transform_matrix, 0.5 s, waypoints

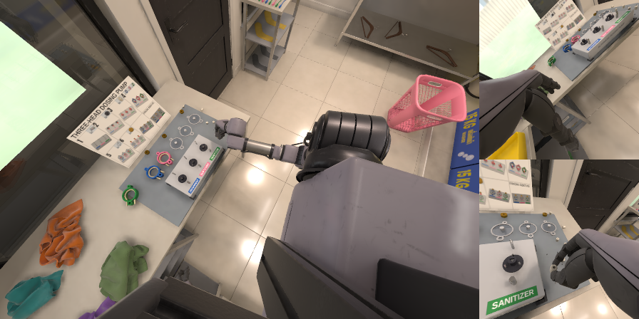R 418 -393 934, 19 27 -95, 65 -75 -8, 2, tips 15 33 124, 21 56 125, 5 44 65, -12 42 58, -28 40 52. L 250 239 1022, 0 0 -100, -94 34 0, 96, tips 15 12 123, 26 -105 124, 5 -106 125, -16 -106 122, -40 -102 103. Base. Camera 177 -49 1732, 10 -30 -95, -94 -33 0
right matrix: 0.733 0.653 0.190 0.418 0.602 -0.753 0.266 -0.393 0.317 -0.080 -0.945 0.934; gripper: 0.002; thumb: 0.015 0.033 0.124; index: 0.021 0.056 0.125; middle: 0.005 0.044 0.065; ring: -0.012 0.042 0.058; little: -0.028 0.040 0.052
left matrix: -0.342 -0.940 -0.002 0.250 -0.940 0.342 0.002 0.239 -0.001 0.003 -1.000 1.022; gripper: 0.096; thumb: 0.015 0.012 0.123; index: 0.026 -0.105 0.124; middle: 0.005 -0.106 0.125; ring: -0.016 -0.106 0.122; little: -0.040 -0.102 0.103
base: 0.000 0.000 0.000

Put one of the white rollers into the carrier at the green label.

right matrix: 0.677 0.714 0.180 0.423 0.656 -0.696 0.293 -0.395 0.334 -0.080 -0.939 0.940; gripper: 0.000; thumb: 0.016 0.039 0.122; index: 0.020 0.050 0.123; ring: -0.011 0.041 0.058; little: -0.027 0.039 0.053
left matrix: -0.342 -0.940 -0.002 0.250 -0.940 0.342 0.004 0.240 -0.003 0.004 -1.000 1.022
